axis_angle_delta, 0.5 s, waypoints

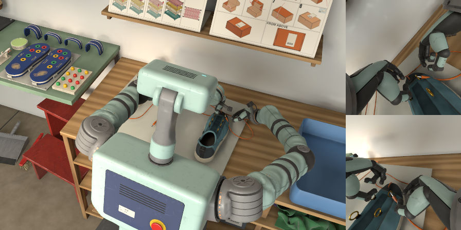R 658 -68 69, -29 76 -58, 94 12 -32, 5, tips 15 26 91, 15 52 92, 5 37 62. L 658 -7 87, 3 -3 -100, -100 -1 -3, 6, tips 14 -26 90, 15 -53 92, 5 -37 62. Base. Camera -447 -247 1123, 66 28 -70, 43 -90 5

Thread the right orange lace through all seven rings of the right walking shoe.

right position: -0.4 0.3 -1.0; rotation: 0.79 -0.10 -0.60 18.6; gripper: 0.5; thumb: 0.0 0.1 0.0; index: 0.0 0.0 0.0; middle: 0.0 0.0 0.0
left position: -0.1 0.3 0.1; rotation: -0.73 0.59 0.34 4.4; gripper: 0.7; thumb: 0.0 0.1 0.0; index: 0.0 0.0 0.0; middle: 0.0 0.0 0.0
base: 0.0 0.0 0.0
